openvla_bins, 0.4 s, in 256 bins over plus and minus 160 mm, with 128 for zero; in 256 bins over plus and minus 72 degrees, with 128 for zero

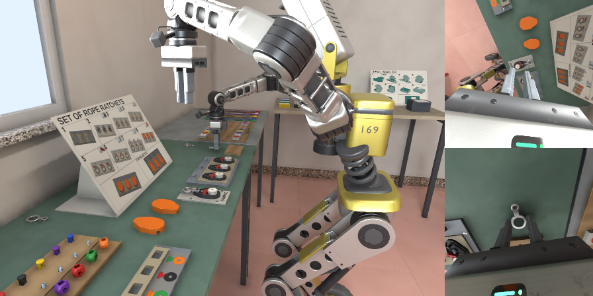R -24 -10 1334, 0 95 31, 11 -31 94, 31. L -90 -121 729, 0 95 31, -73 -21 65, 18. Base. Camera 425, 0 -95 -31

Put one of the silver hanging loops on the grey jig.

137 95 101 128 158 138 0 128 128 128 128 128 128 42 128 128 128
